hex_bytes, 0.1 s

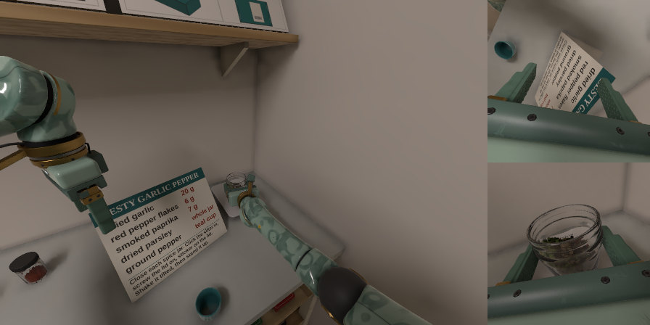R -30 437 611, -30 16 94, 95 0 31, 84. L -280 244 246, 0 100 1, -85 -1 53, 88. Base. Camera 507, 0 48 88, 100 0 0

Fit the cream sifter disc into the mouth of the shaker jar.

8D37FF76A8008008005397FB7FA7FD7F7806569324800800800
